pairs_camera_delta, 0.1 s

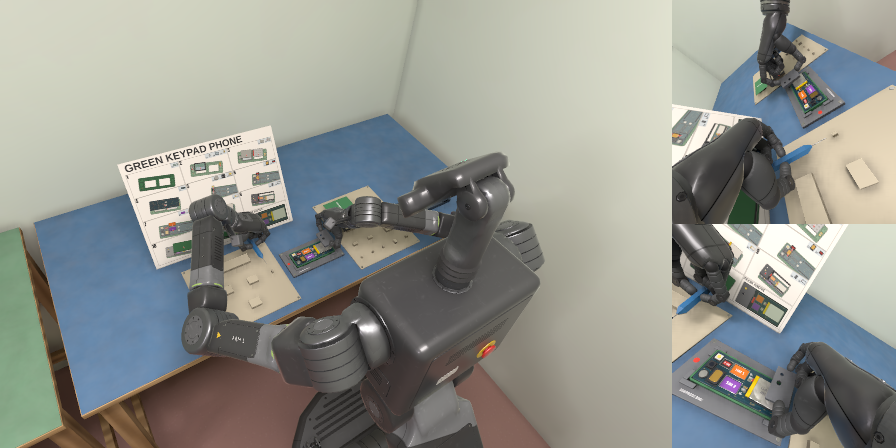R -31 43 1293, -23 71 66, -53 -66 53, 31, tips 16 16 108, 16 78 109, 6 45 65, -10 41 58, -22 41 52. L -236 65 1243, -8 67 74, -79 41 -46, 2, tips 18 -35 106, 18 -58 108, 6 -45 63, -10 -43 56, -22 -42 51. Base. Camera 1015, 9 -67 -74

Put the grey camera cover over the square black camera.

R: position x=-43 y=+25 z=-28 rotation rx=+0.1 ry=-0.3 rz=-0.4 grip=-15 thumb thumb_x=+0 thumb_y=+4 thumb_z=-1 index index_x=+0 index_y=-3 index_z=-1 middle middle_x=+0 middle_y=+0 middle_z=+0 ring ring_x=+0 ring_y=+0 ring_z=+0 little little_x=+0 little_y=+0 little_z=+0 | L: position x=+0 y=+0 z=+0 grip=-2 thumb thumb_x=+0 thumb_y=-6 thumb_z=-3 index index_x=+1 index_y=+6 index_z=-3 middle middle_x=+0 middle_y=+0 middle_z=+1 ring ring_x=+0 ring_y=+0 ring_z=+1 little little_x=+1 little_y=+0 little_z=+1 | base forward=+0 left=+0 turn_left=+0.0
